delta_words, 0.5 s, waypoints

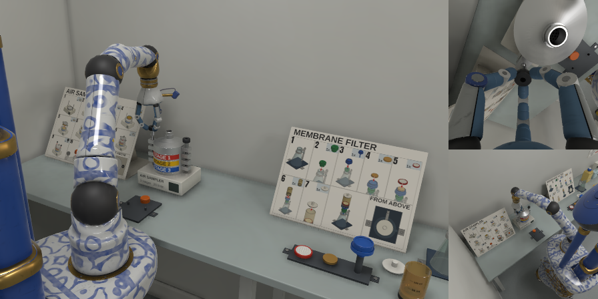R -241 512 1391, 2 100 2, -36 2 -93, 22, tips 0 -20 145, 17 10 145, -15 9 145. Base. Camera 724, 2 39 92, 100 -4 0

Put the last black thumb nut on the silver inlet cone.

R down 12 close 15t500510495i487493492m513492492 B500500500
